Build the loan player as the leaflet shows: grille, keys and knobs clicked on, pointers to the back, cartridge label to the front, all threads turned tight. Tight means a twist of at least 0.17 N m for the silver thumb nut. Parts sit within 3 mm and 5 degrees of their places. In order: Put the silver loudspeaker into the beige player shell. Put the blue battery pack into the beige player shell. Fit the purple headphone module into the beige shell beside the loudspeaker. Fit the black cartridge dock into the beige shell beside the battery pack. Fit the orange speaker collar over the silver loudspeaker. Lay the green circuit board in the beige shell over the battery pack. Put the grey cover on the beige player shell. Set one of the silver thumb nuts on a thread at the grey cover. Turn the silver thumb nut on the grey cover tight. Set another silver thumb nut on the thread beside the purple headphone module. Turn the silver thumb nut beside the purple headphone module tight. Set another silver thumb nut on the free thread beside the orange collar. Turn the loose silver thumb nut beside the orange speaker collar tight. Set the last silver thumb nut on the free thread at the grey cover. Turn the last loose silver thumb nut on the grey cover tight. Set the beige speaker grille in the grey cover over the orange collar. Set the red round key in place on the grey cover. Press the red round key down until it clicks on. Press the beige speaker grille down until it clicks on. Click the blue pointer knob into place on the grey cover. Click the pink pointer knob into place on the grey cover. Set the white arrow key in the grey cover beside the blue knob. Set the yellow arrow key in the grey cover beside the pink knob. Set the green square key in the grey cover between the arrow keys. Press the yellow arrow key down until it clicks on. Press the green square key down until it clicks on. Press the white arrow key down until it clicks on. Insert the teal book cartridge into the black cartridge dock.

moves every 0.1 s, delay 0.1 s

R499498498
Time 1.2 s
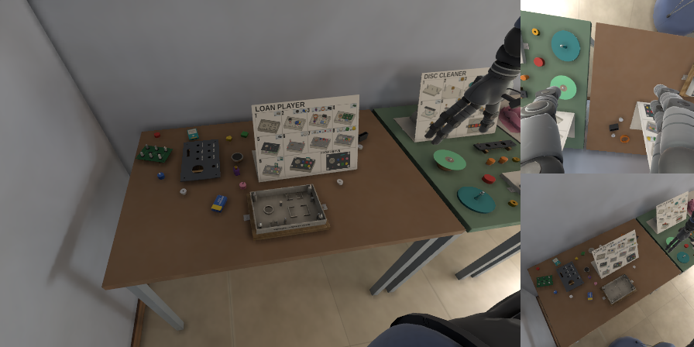C548 R652622401500600501402500478152t500408677i515590678m485590678e674505298

R499496498
R499491499e500495503
R499485499e500488503
R499478499e499481503
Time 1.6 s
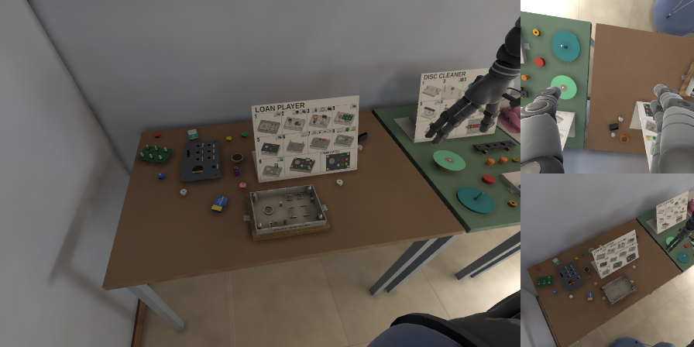C548 R652622401500600501402500478152t500408677i515590678m485590678e674506297

R499474498e499479502
R499470498e499477502
R499472498e499478502
R499477499e499481503
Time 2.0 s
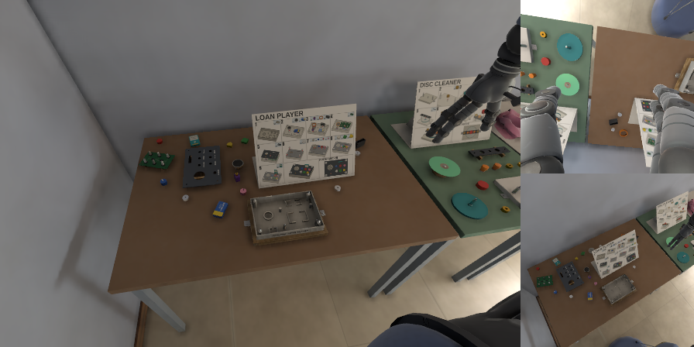C548 R652620401500600501402500478152t500408677i515590678m485590678e674506297

R499480499e499483504
R499479499e500482503
R499476498e500480502
R499476498e500479502
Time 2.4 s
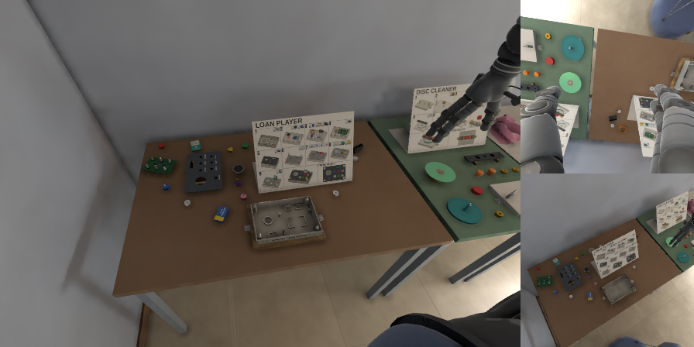C548 R652620401500600501402500478152t500408677i515590678m485590678e674504297

R499477498e499480503
R499479498e499482503
R499479499e499483503
R499480499e500483503
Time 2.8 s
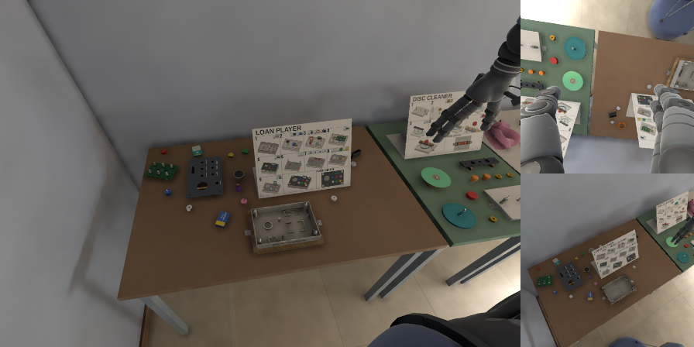C548 R652620401500600501402500478152t500408677i515590678m485590678e674505297

R499480498e500482503
R499484498e500484504
R499490498e500491504
hold
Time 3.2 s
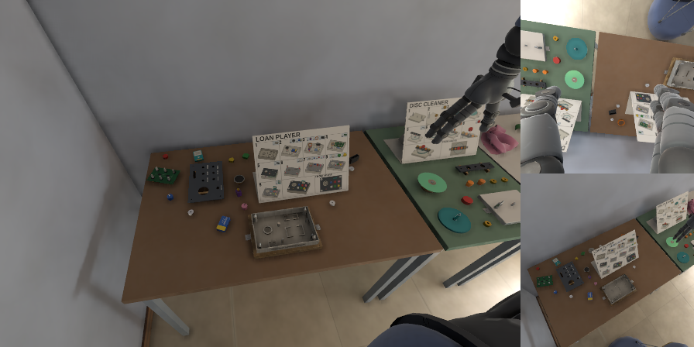C548 R652621401500600501403500478152t500408677i515590678m485590678e674506297

hold
R499497499
hold
hold
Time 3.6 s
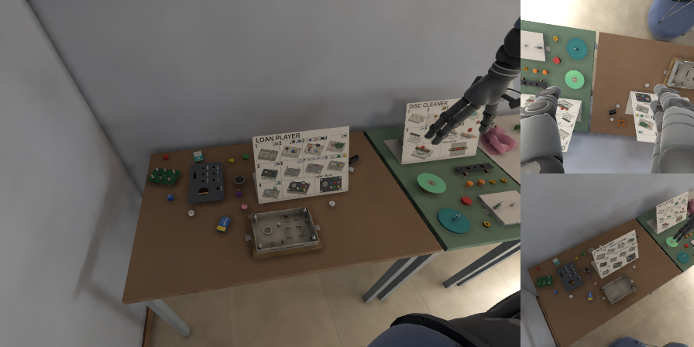C548 R652622401500600501402500478152t500408677i515590678m485590678e674505297

hold
R499498498
R499499497
hold
R500499497500501501500
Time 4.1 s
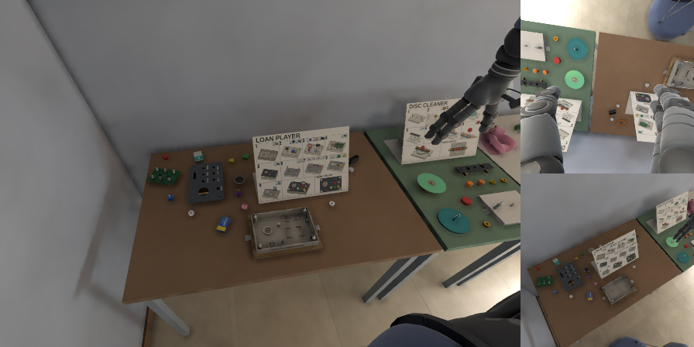C548 R652622401500600501402500478152t500408677i515590678m485590678e674505297

R500500496
R500501495500501501500
R500501495500501501500
R500501495500501501500
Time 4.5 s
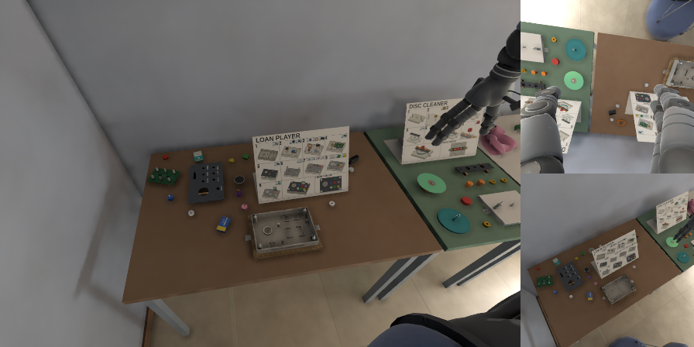C548 R652623400499600501402499479152t500408677i515590678m485590678e675507296

R500501495501502501500e502504499
R499501495501502501500
R499502494500502502500
R499503493500502502500
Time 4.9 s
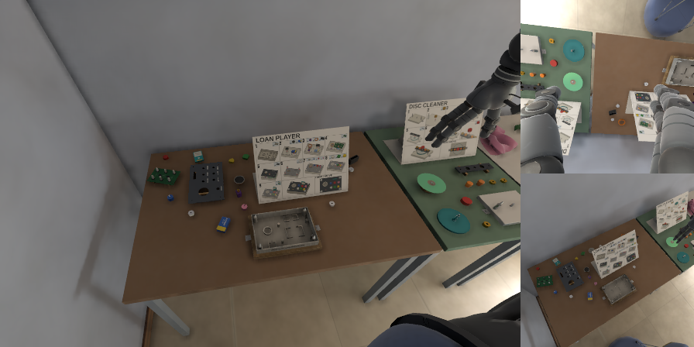C548 R652624399497600501402498481152t500408677i515590678m485590678e677508294

R500504493500502502500
R499504493500502503500
R498505492500502503500e504509497
R497506492500502503500e504508496
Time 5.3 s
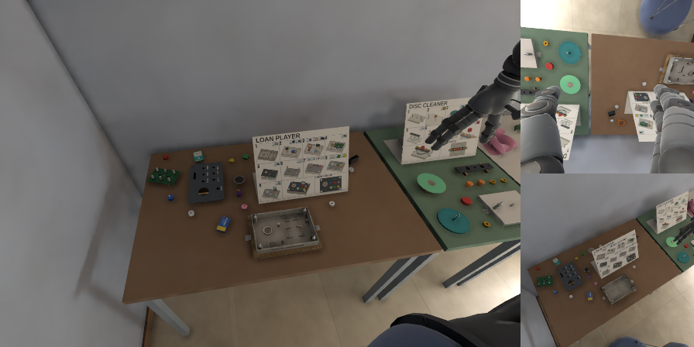C548 R652627397493600501401493485152t500408677i515590678m485590678e679513291

R497505492500502503500
R497506492500502503500
R496507493500502503500
R495508492500503504500
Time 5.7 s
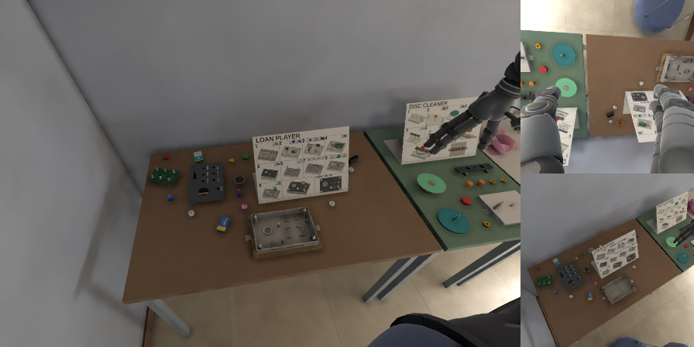C548 R651630394489599502401489487152t500408677i515590678m485590678e681516288

R494508493500503504500
R493509492500502504500
R491510492499502504500
R490509493499502504500
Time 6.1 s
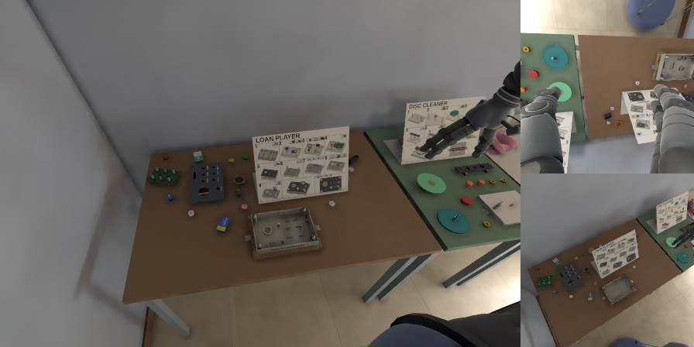C548 R649634392484599502402484491152t500408677i515590678m485590678e684523285

R489510494500502504500
R487510494500502505500
R486510494500502505500e505524497
R484511494499502505500e505526498
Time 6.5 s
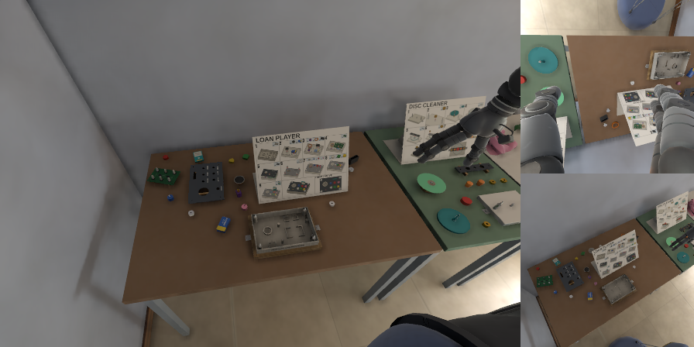C548 R644639390476597502403477494152t500408677i515590678m485590678e686528284

R483511495499502506500e504525499
R481512496499502506500e504525499
R479511497500501505500e503525500
R478511497500501505500e502527501
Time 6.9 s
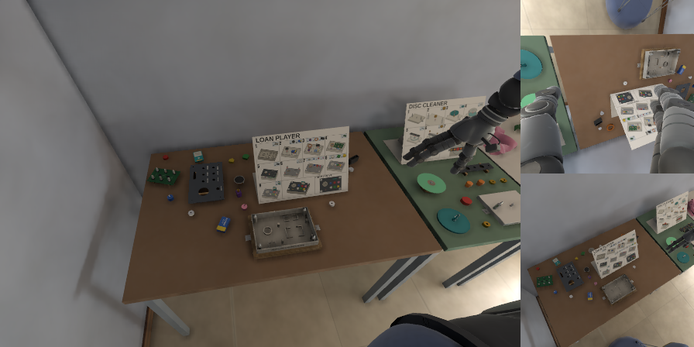C548 R636645389469595501405469497152t500408677i515590678m485590678e687537283

R476510497499501506500
R474509498499500506500
R473510498499500506500
R471509499499500506500
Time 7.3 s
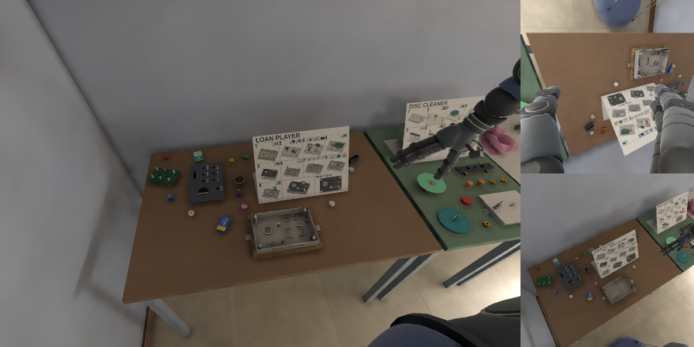C548 R626649389461592501408461498152t500408677i515590678m485590678e688546284

R469508500499500506500
R467507501499499506500e497528509
R466506501499499506500
R460505502499499507500
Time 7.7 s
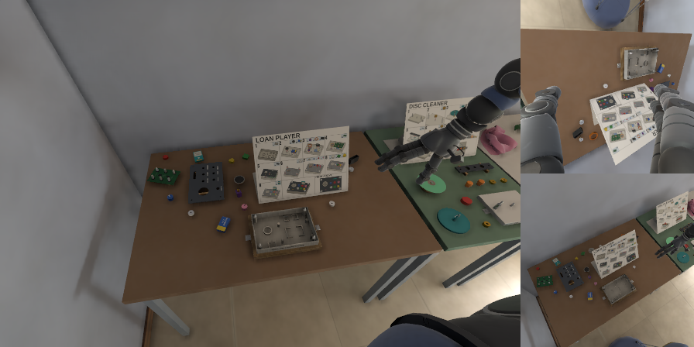C548 R614653389454589499411454499152t500408677i515590678m485590678e687557286

R456507502499498507500e493528516
R459504502499498506500e493522514
R461501502499498506500e492521516
R459500501499497505500e491520516
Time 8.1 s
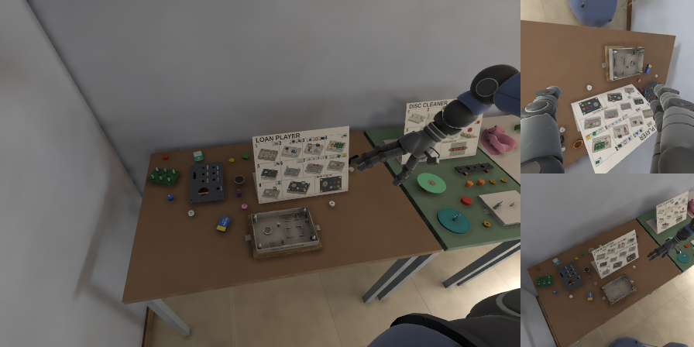C548 R597655390446584496416446497152t500408677i515590678m485590678e685566292

R459499502499497505500e490518518
R458498502499497505500e489518520
R458497502499497505500e489515519
R458496501499496504500e488514520
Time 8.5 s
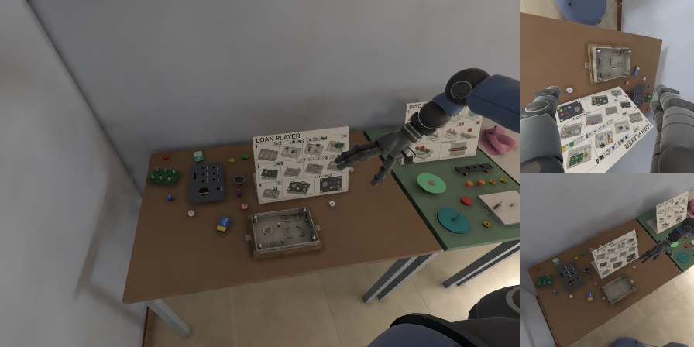C548 R579655392441580492420440494152t500408677i515590678m485590678e681575300

R458496500500496504500e487514522
R458496500500495504500e486512523
R459496499500495503500e486509522
R461496499500496502500e486506523
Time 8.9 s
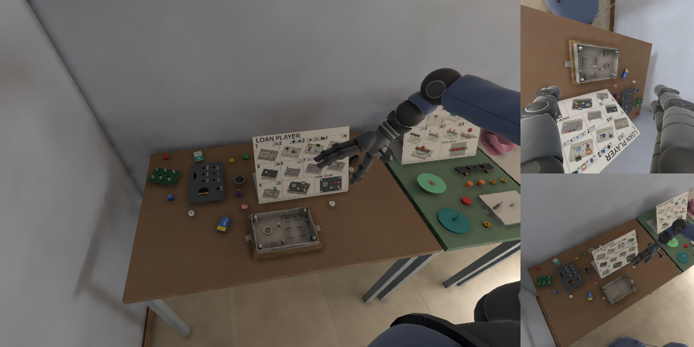C548 R564654392438577488423437490152t500408677i515590678m485590678e675580309

R462497498500496501500e486505522
R464499498500495501500e485504523
R465499497501494500500e485502522
R467500497501494500500e484501523
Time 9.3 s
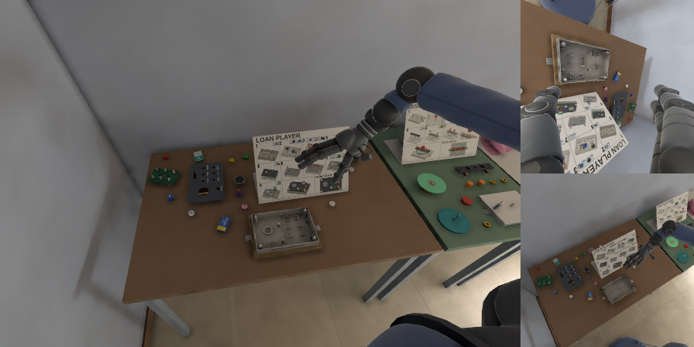C548 R546653392437576483426435484152t500408677i515590678m485590678e669582319

R469500497501495499500e484498523
R470501497502495498500e484496523
R471501496502494498500e484495522
R472500495502494498500e484493522
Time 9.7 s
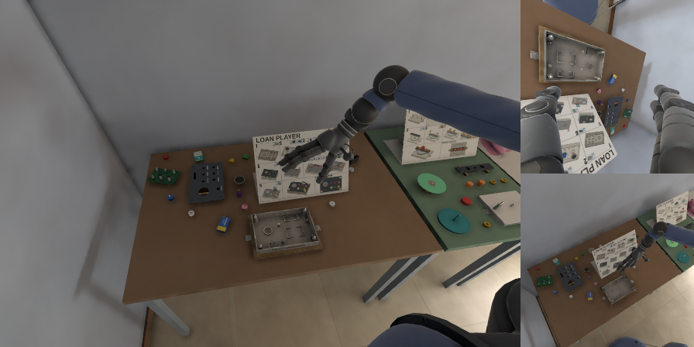C548 R533654391440578480426437477152t500408677i515590678m485590678e663581329

R474500496502495498500e485492520
R475500496502495497500e484492520
R477500496502495497500e484489520
R478499496503494497500e484486520
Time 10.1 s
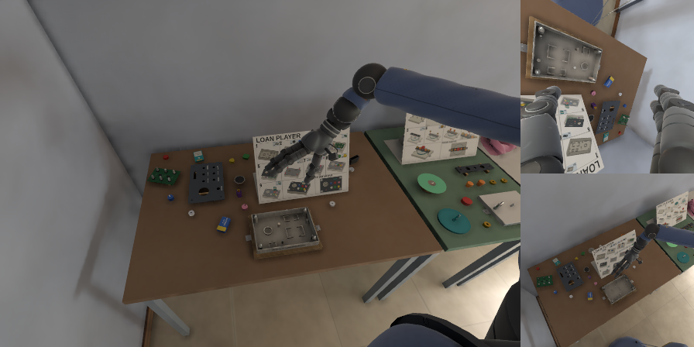C548 R523655390445580477426440469152t500408677i515590678m485590678e656578338

R480499496503495497500e484487519
R482499496503495496500e484487518
R484499497503495496500e484483518
R484498497503495496500e483483518
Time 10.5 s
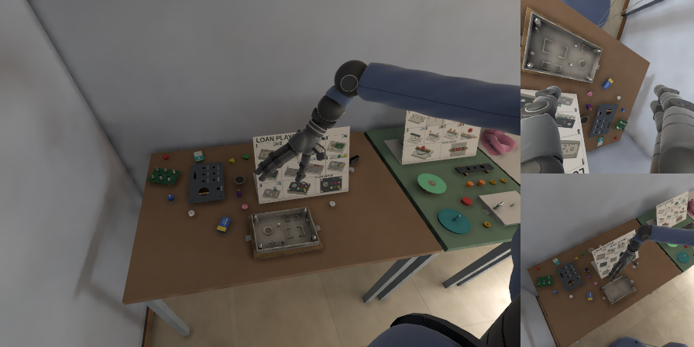C548 R516656389450583476426444462152t500408677i515590678m485590678e649573346

R486498498503495496500e484483516
R488498498503495495500e483482516
R490498498503496495500e484481515
R491498498503496495500e484481514
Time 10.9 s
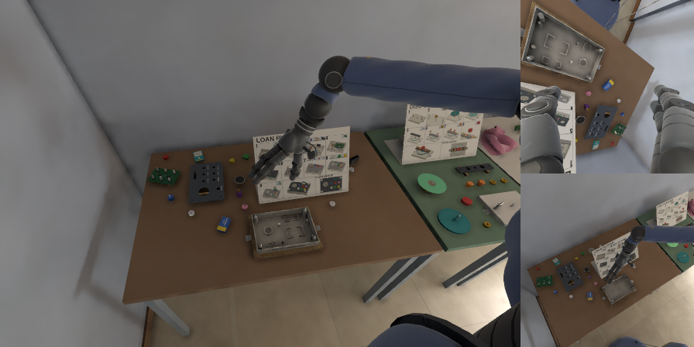C548 R510656388458587476426452454152t500408677i515590678m485590678e642565354

R493498499504496495500e486481511
R494497499504496495500e486480510
R496497500503497495500e486479510
R497497501503497495500e486478510
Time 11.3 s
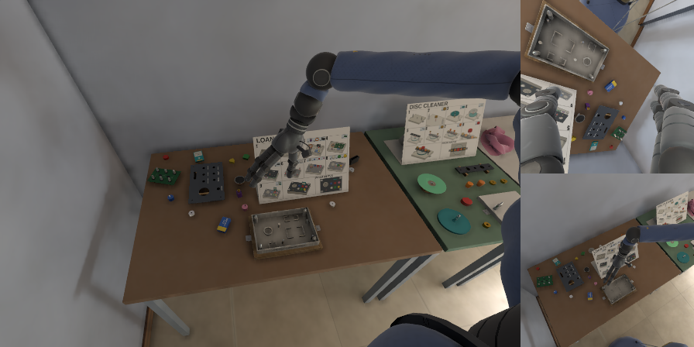C548 R508656388465591479426459447152t500408677i515590678m485590678e636557359

R498498502504497495500e488478509
R499497502504497495500e488481507
R499496502503497495500e486480508
R501496502503497495500e489480506
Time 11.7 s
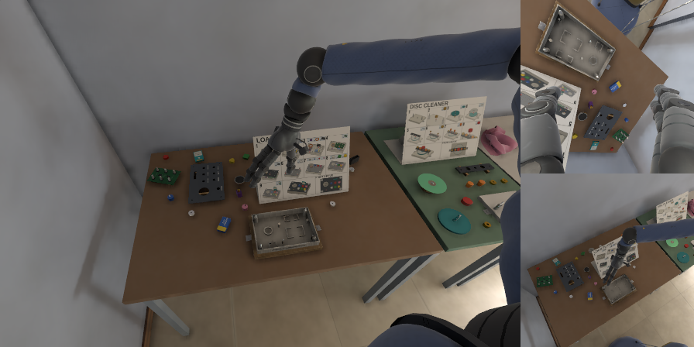C548 R508655390471594482425466443152t500408677i515590678m485590678e630547363

R501494503504497495500e487477506
R504498502503498495500e490481504
R504494503503498495500e489480504
R504496503503498495500e489482504
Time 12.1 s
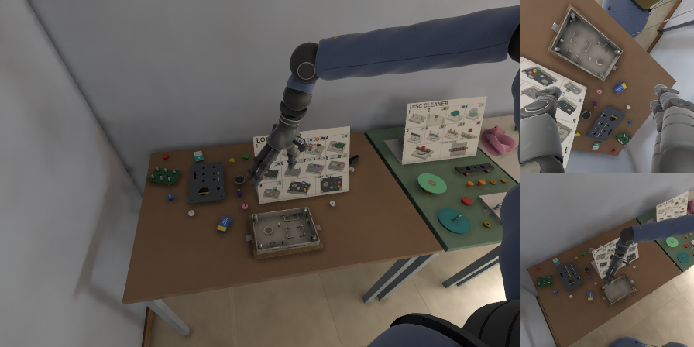C548 R510654391479597485426474438152t500408677i515590678m485590678e625538365

R504495504504498496500e491482502
R505495504504499496500e492482501
R505495503503499496500e490484502
R505494503503499496500e492484501
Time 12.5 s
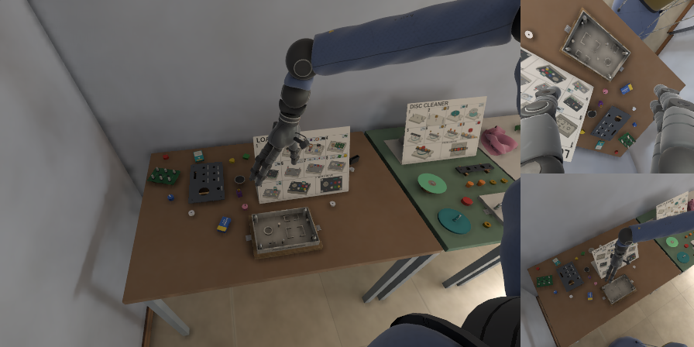C548 R512652394485598490426482436152t500408677i515590678m485590678e621529366

R506494504503499496500e491485501
R506495504503499496500e491486501
R505494504503499496500e492486501
R505495504502499496500e492487501
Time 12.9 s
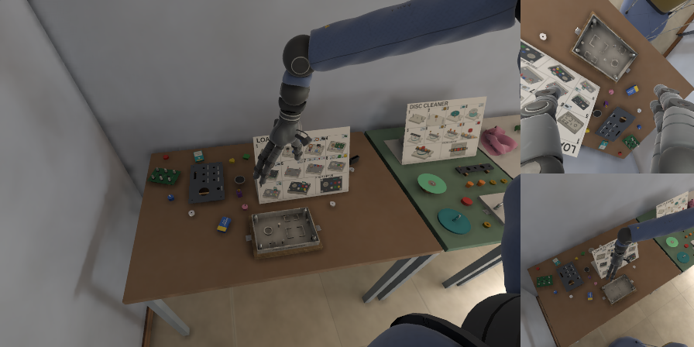C548 R515651396491599493426489434152t500408677i515590678m485590678e618522366

R506495503502499497500e493489500
R505495503502499497500e496489499
R505494503502500497500e496489499
R505495502502500497500e495492500
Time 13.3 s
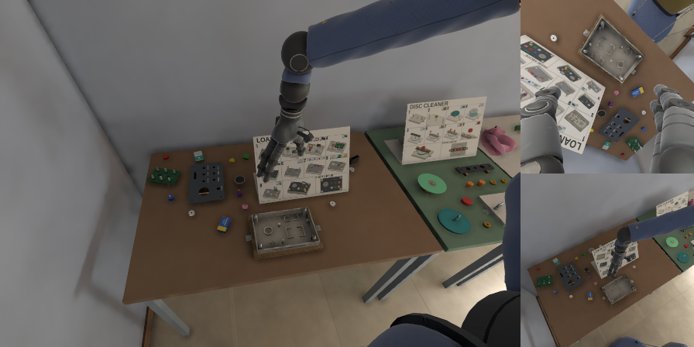C548 R518649398495600496426494433152t500408677i515590678m485590678e615516366

R504495502502500498500e497492499
R504496502502500498500e498494499
R503496501e496496500
R503496501501499498500e497496500
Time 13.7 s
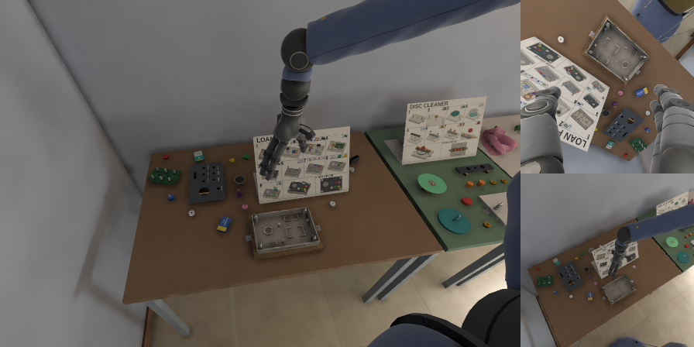C548 R520648400498600499426498433152t500408677i515590678m485590678e613512366

R502496501e497497500
R501497500501500499500e498498500
hold
R500498499
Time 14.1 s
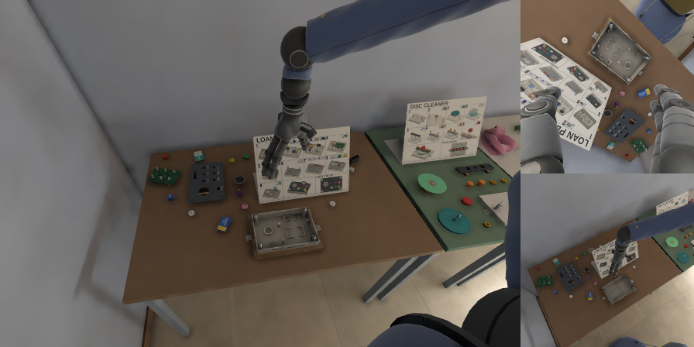C548 R521647400499600500427499432152t500408677i515590678m485590678e612510365

hold
hold
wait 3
R498497497
hold
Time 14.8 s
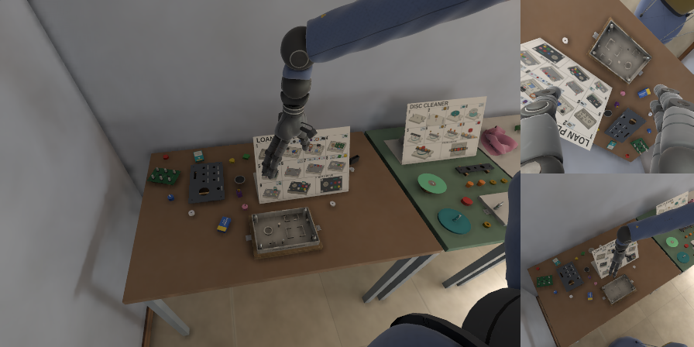C548 R521647400499600500426499432152t500408677i515590678m485590678e612510365

hold
hold
R497500499t500507500i500493500m500493500e499507503
R494503500t500512500i500488500m500488500e498513505
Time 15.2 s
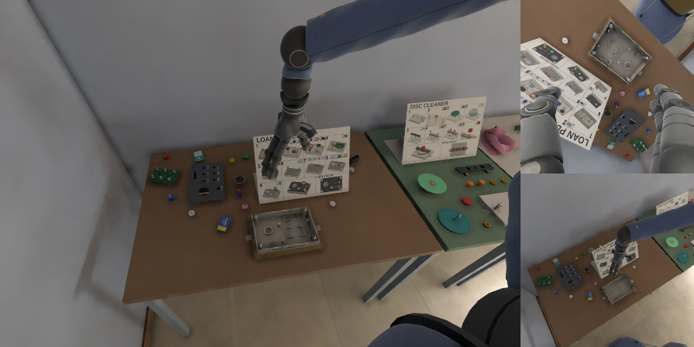C548 R521647400499600500426500432152t500408677i515590678m485590678e612510365

R489507502t500511500i500489500m500489500e494521509
R484510504t500509499i500490499m500490499e488520511
R479512505t500507500i500489500m500489500
R475515505t500506500i500489500m500489500
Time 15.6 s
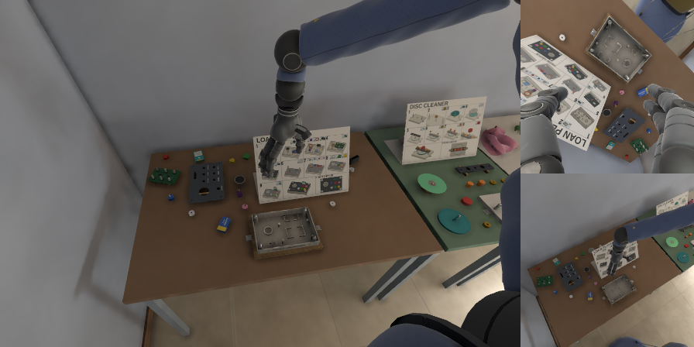C548 R518649401500600500426499432135t500420677i515578679m485578679e609515368

R474515505501500499500t500506500i500488500m500488500
R474516506t500507500i500489500m500489500
R474516507t500507500i500489500m500489500
R475516507t500508500i500488500m500488500
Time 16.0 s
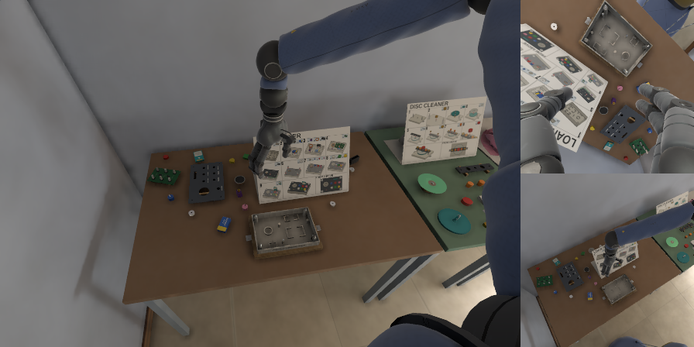C548 R507657404501600500426500432110t500430677i515562678m485562678e598520374

R476516508t500509500i500488500m500488500
R475516508t500509500i500488500m500488500e476512509
R475516508t500509500i500490500m500490500e474513509
R476516509t500509500i500495500m500495500e476514508
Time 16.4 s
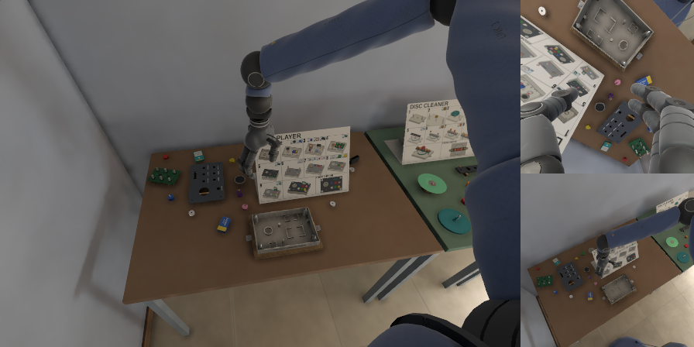C548 R498664408501600500426500432088t500439677i515550678m485550678e587525378

R477518509t500509500i500496500m500496500e475518508
R478518510t500511500e476517507
R478518511t500502499i500496499m500496499e477516506
R479518512t500510498i500490498m500490498
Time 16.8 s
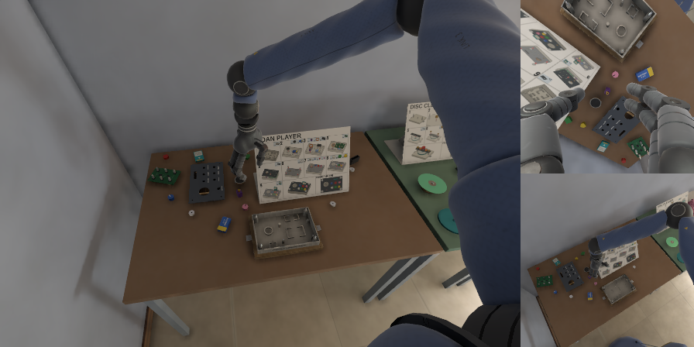C548 R487673412501600499426500432068t500451677i515542678m485542678e576531382

R481520512t500502500i500499500m500499500
R482520513t500512499i500495500m500495500
R484521515t500500501i500505501m500505501
R486521516
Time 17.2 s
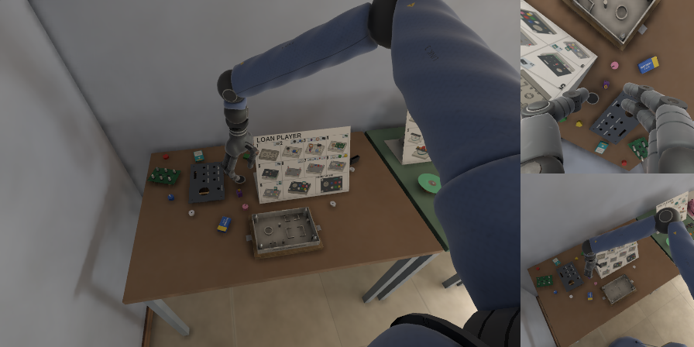C548 R479681418500600499426500432056t500458676i515537678m485537678e566538384

R489522516
R492522517502500500500e482518502
R494522518
R495522518
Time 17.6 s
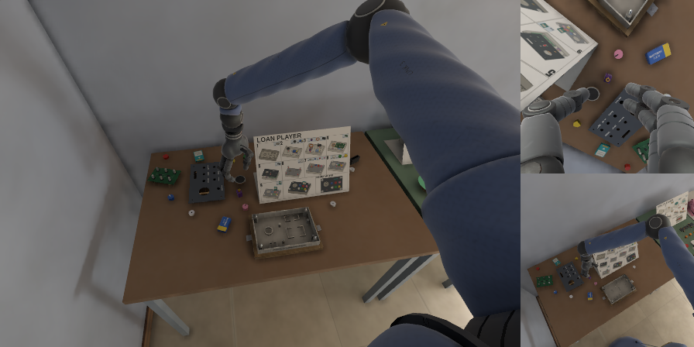C548 R474691426501600500426500432060t500458677i515540678m485540678e558546385

R498523518
R501522519e490530500
R503521519e495532498
R505521518e493529498
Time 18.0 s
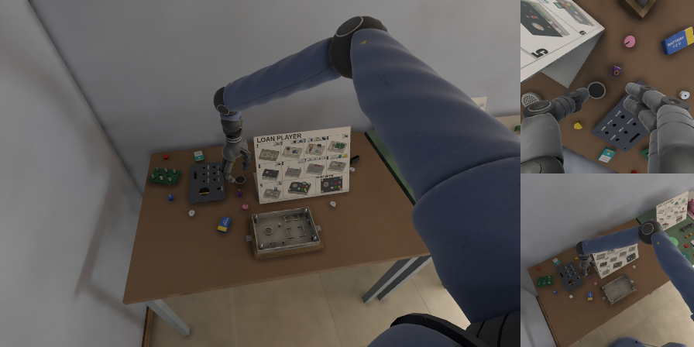C548 R473700433501600500426500432060t500458677i515541678m485541678e552555385

R504517515
R504513511
R502507507
R502504504
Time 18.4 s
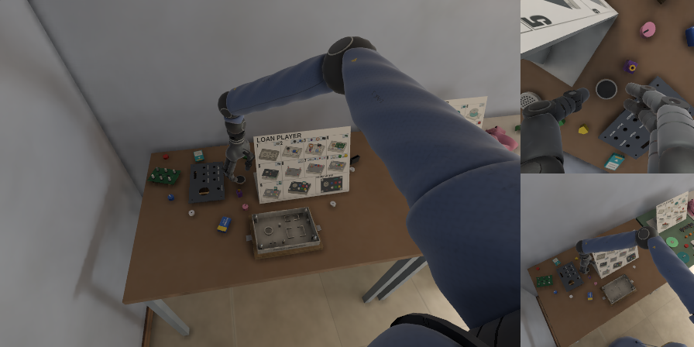C548 R475709440500600500426500432060t500458677i515541678m485541678e549563384

hold
R500499499501500500500
R499498499
hold
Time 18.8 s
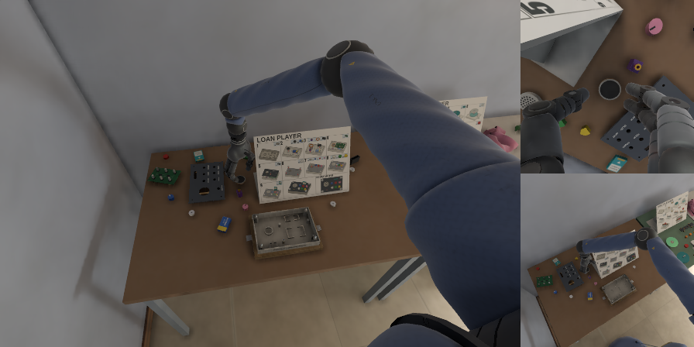C548 R476711442500600501426501432060t500458677i515541678m485541678e549565384

R499499499
R498502499
R497505499500500501500
R496507499
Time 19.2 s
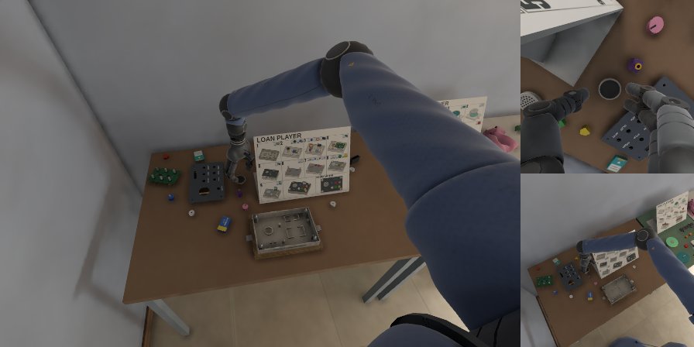C548 R475712443500600501426501432060t500458677i515541678m485541678e549565384

R496508499
R497511498
R499514498
R500513499
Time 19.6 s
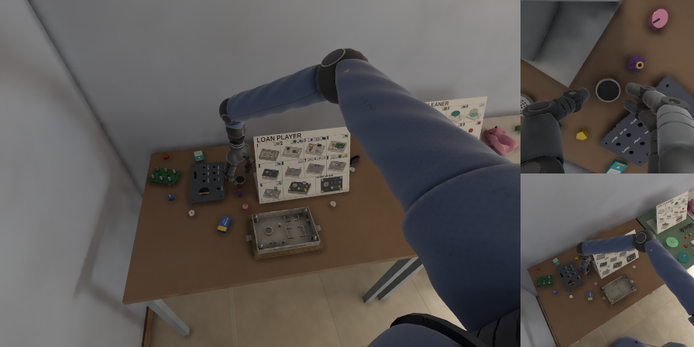C548 R474716443499600500426500432060t500458677i515541678m485541678e547569384

R499511499
R499508498
R500505498
R500501499
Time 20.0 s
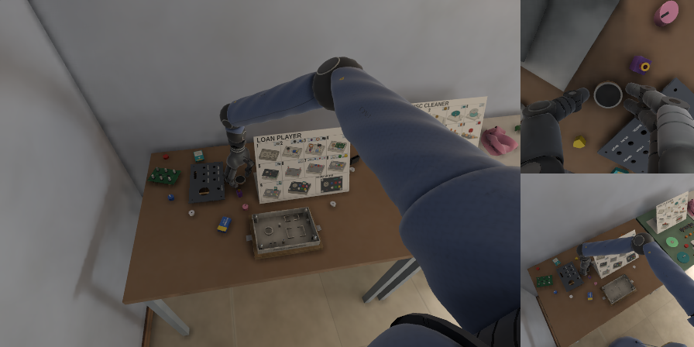C548 R474722442499600500426500432060t500458677i515541678m485541678e546573383

hold
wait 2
Rt500509500i500492500m500492500
Rt500512500i500488500m500488500
Rt500512500i500488500m500488500
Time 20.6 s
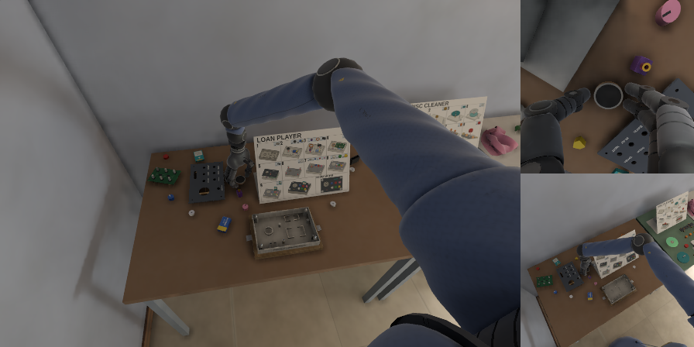C548 R474722443499600501426500432052t500462677i515537678m485537678e546573383

Rt500502500i500498500m500498500
Rt500506498i500497499m500496499
Rt500512495i500493497m500492497
Rt500515495i500490497m500489497
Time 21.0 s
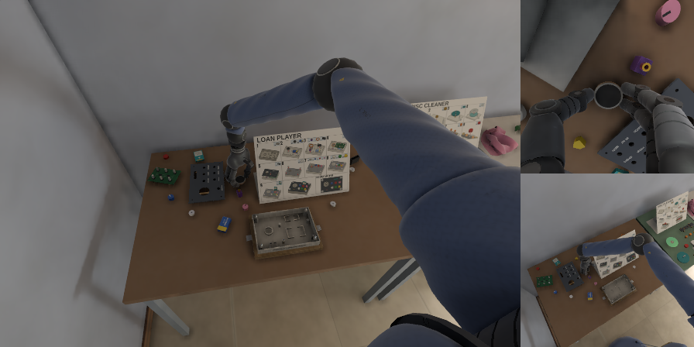C548 R474722443499600501426500432043t500467677i515532678m485533678e546573383

hold
R499497499t500514496i500488497m500487497
R499495499
R500493499
